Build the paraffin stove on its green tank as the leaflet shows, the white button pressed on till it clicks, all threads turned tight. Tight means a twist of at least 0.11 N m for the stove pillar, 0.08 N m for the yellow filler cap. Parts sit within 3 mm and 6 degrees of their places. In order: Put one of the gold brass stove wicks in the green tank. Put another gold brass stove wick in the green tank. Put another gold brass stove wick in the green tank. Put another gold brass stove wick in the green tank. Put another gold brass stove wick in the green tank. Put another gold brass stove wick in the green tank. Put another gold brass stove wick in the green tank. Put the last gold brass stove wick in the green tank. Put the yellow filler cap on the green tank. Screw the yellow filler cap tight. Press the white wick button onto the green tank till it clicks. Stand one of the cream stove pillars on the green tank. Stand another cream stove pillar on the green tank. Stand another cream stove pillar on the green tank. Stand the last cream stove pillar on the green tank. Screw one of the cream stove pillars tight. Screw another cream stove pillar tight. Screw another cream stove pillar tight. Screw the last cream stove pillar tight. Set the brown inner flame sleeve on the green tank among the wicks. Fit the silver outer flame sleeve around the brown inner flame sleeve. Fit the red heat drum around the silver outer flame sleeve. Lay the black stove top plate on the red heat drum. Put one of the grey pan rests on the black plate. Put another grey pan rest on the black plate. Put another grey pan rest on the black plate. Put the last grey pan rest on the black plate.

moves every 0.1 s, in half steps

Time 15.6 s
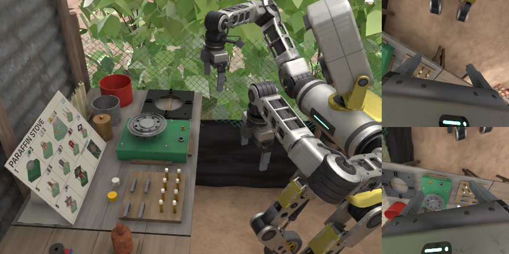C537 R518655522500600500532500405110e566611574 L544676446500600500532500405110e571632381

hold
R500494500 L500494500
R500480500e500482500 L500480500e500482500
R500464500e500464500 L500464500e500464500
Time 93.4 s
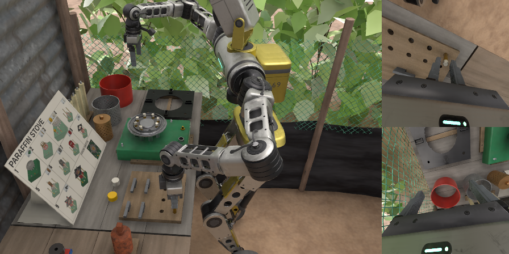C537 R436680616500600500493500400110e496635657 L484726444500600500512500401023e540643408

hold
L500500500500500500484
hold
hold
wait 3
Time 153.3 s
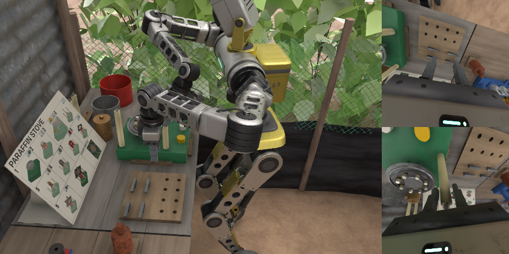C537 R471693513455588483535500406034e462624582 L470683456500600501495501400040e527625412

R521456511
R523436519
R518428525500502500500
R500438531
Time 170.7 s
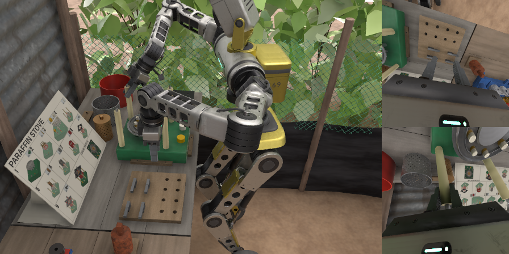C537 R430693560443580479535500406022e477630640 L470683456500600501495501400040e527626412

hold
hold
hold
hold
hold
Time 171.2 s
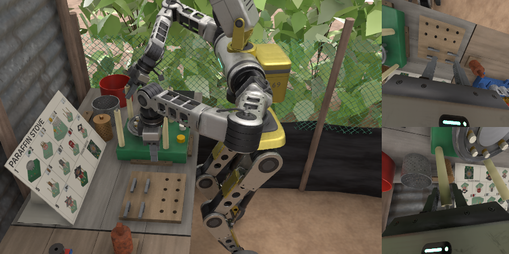C537 R430693560443580479535500406034e477631640 L470683456500600501495501400040e527626412

R502502501506500487500 L499498509500480500500
R503502502511500474500 L500496519500456500500
R503502502513500468500 L501494529500432500500
R503502502513500468500 L503490537500416500500e483474513
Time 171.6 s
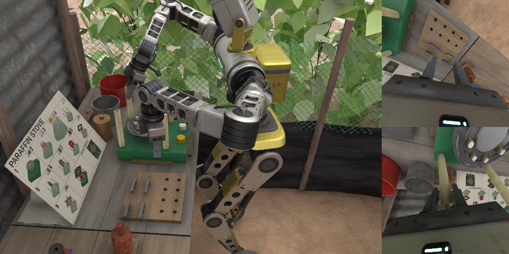C537 R431694561459590485535500406034e475628636 L470682461500600501533500405040e525624413

R504500500514500466500 L503490542500406500500
R504498500512500465500 L502490543500400500500
R506500501512500465500 L502490543500398500500
R506500501514500466500 L502490543500398500500e479468520
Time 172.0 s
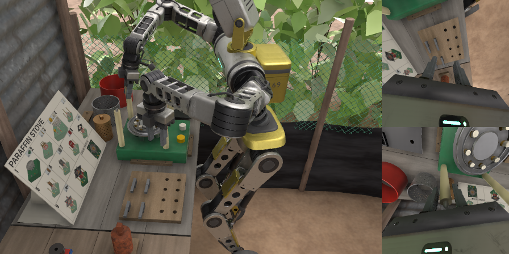C537 R432694561484599494535500406034e471626630 L470680470500600500588500452040e520618417

R506498501512500470500 L503490544500400500500e478464524
R506498501510496473500 L503490542500400500497e477466526
R503500502507472485500 L502490543501398498500e479466527
R500500500503444495500e497500493 L502490543503398499500e481466528
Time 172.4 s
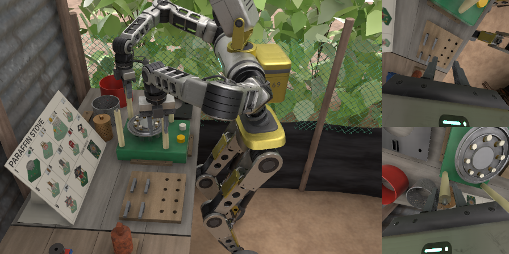C537 R433693561500600500543500410034e468626624 L471678478501600500599499516037e515610423

R499500502500432500500 L502490543500398500500e481466531
R500500500499436502500 L504490543500400500500e484464534
R500502500500460500500 L502490543500400500500e487462537
L502490543500398500500e488460539
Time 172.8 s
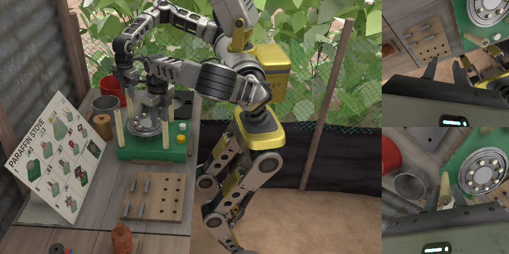C537 R433693561500600500577500436034e467627624 L472676489501600500554500584037e511603431

R500500500500498500500 L502490543500398500500e490458543
L503490544500400500500e492458547
L502492543500400500500e489470540
L502492543500398500500e485478536
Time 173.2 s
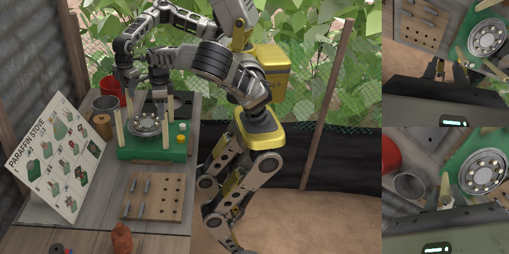C537 R433693561500600500577500436034e467627624 L472674497500600500491500600037e509594440

L503492542500398500500e491470541
L502494543502400501500e496466549
L502496543500400500500e493476545
L503498542500402500500e495478546
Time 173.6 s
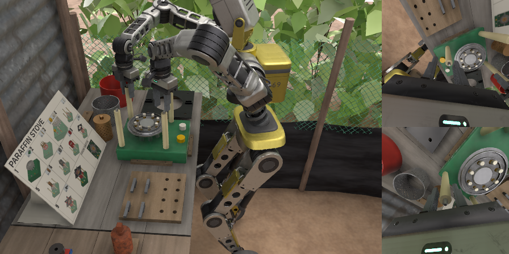C537 R433694561500600500577500436034e467627624 L473672508500600500419500559037e507588450

L503500537500412500500
L503504530500426500500
L501510522500448500500
L499512513502468501500
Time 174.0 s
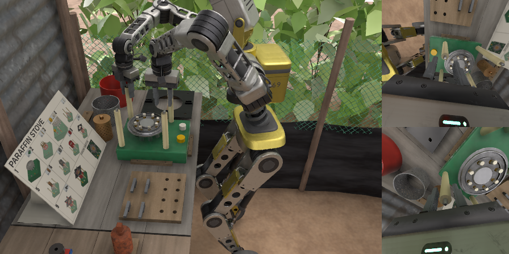C537 R433693561500600500577500436034e467627624 L473674514500600500401500515037e507584460

L500508504
L502504501500496500500
hold
hold
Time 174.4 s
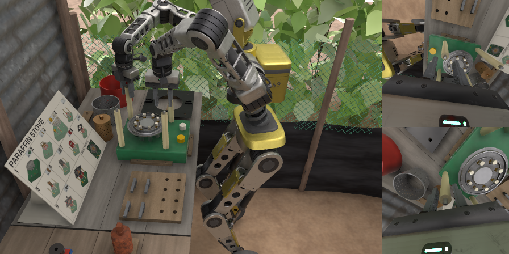C537 R433693561500600500577500436034e467627624 L473675514500600500401500510037e507583462

hold
R500500500500500500482 L500522500
L501548498
L501564498499502497500
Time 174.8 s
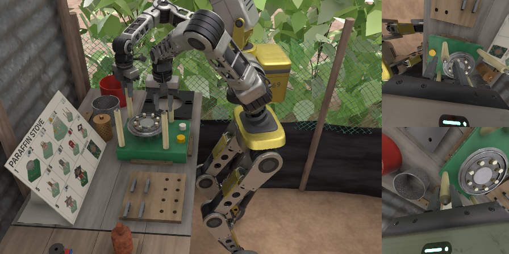C537 R433693561500600500577500436022e467627624 L473681514500600500401500511037e505584463

L502568501
L502560501
L501546498
L501524498
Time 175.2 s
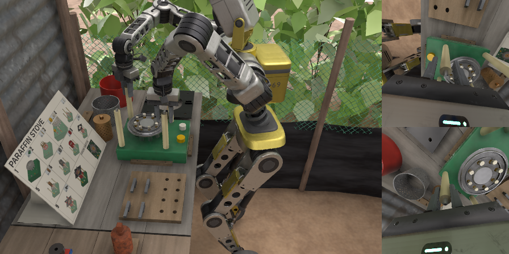C537 R433693561500600500577500436022e467627624 L474693514501600500401501511037e499588468

L500508500
hold
L500500500500500500479
hold
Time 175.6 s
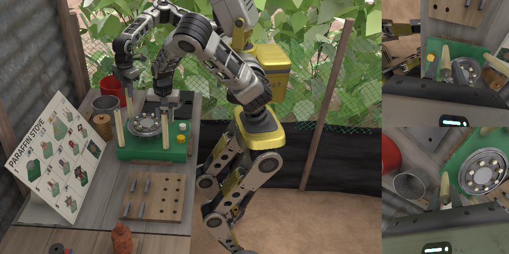C537 R433693561500600500577500436022e467627624 L473693514501600500401501512022e498588468

hold
hold
hold
hold
R500502500500546500500 L500500500500544500500
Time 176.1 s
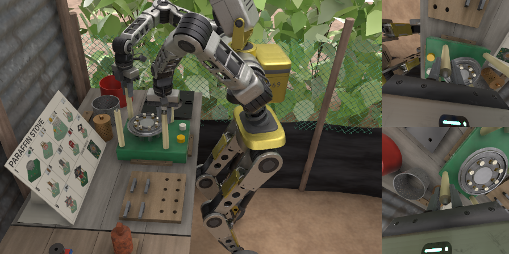C537 R433693561500600500577500436022e467627624 L473693514501600500401501512022e498588468

R499502502500592500500 L500502500500588500500
R499502502500608500500e500488493 L500502500500604500500
R499502502500610500500 L500502500500604500500
R500502500501610498500 L500502500500604500500
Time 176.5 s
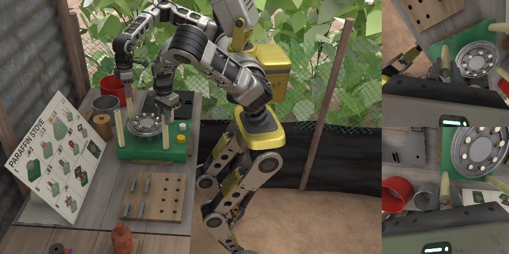C537 R433693561500600500514500401022e468625623 L473693514500600500432500573022e494594461

R500502500501610498500 L500502500500604500500
R500502500500610500500e501484494 L500502500500604500500
R500502500500612500500 L500502500500606500500
R498502499500612500500 L500502500500606500500
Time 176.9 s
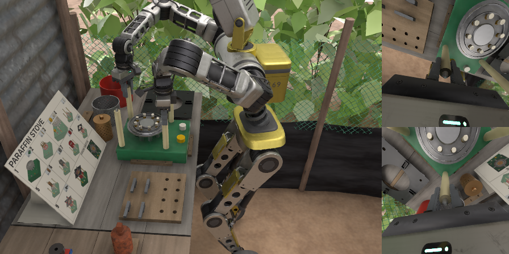C537 R433693561500600500436500423022e468622622 L473693514500600500504500600022e491601455

R498502499500610500500 L500502500500604500500
R498502499500610500500e502484492 L500502500500604500500e492522486
R498502499500610500500 L500502500500606500500
R498502499500610500500 L500500500500606500500
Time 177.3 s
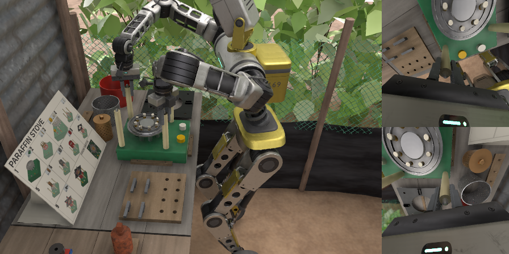C537 R433693561500600500400500494022e469619621 L473694514500600500573500568022e489606451

R498502499500610500500e504484490 L500500500500604500500
R498502499500610500500 L500500500500604500500e496520488
R498502499500612500500 L498500499500604500500
R498502499500612500500 L498500499499606502500
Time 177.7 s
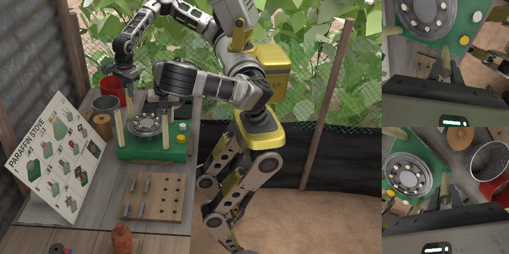C537 R433693561500600500428500570022e469615619 L473694514500600500600500497022e488611449

R498502499500610500500 L498500499499606502500e496516491
R498502499500610500500e501498498 L498500499499604502500
R498502499500610500500 L498500499499604502500
R497502501500610500500e500500500 L498500499499606502500
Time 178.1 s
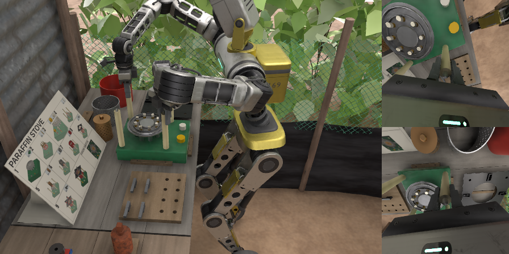C537 R433694561500600500502500600022e470614618 L474694514500600500568500427022e487616447

R497502501500610500500e499502502 L498500499499606502500
R497502501500612500500 L498500499499604502500
R497502501500612500500e499504502 L498500499500604500500e499512494
R497502501500610500500 L498500499500606500500
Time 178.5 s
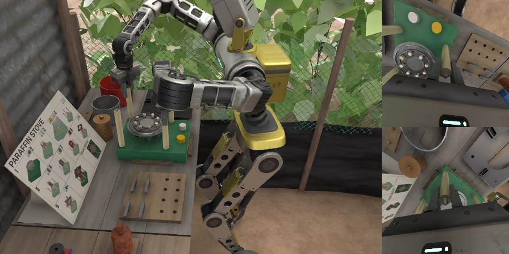C537 R433694561500600500568500573022e470614618 L474694514500600500507500400022e486619445

R497502501500610500500 L500500500500606500500
R497502501500610500500 L500500500500606500500e498512496
R497502501500604500500 L500500500500598500500
R497502501500566500500 L500500500500562500500
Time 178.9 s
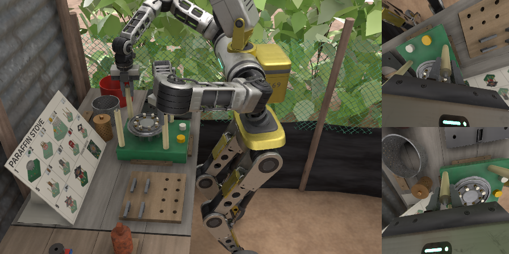C537 R433694561500600500600500492022e470611616 L474694514500600500428500430022e486622445

hold
hold
hold
R497502501500500500512 L500500500500500500512
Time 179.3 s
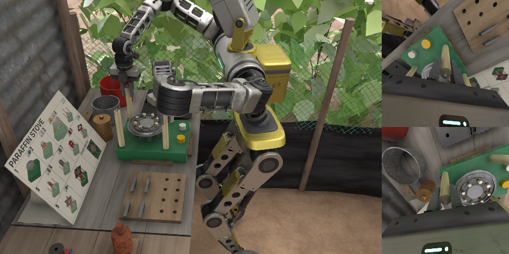C537 R433694561500600500598500481022e471610616 L474694514500600500422500438022e486623444

hold
R500502500
hold
R500498500500476500500 L500500500500476500500
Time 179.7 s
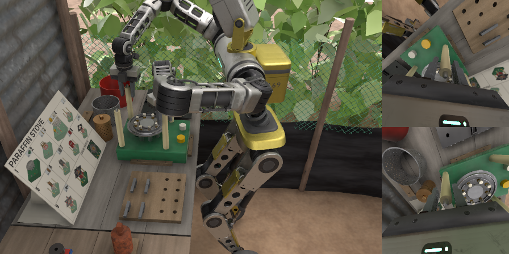C537 R433694561500600500598500481034e470611616 L474694514500600500422500438034e486623444

R500498500500436500500 L498500499500434500500e502486504
R500498500500406500500 L499498502500406500500
R500500500500398500500 L499498502500398500500
R500500500500396500500 L500500500500396500500
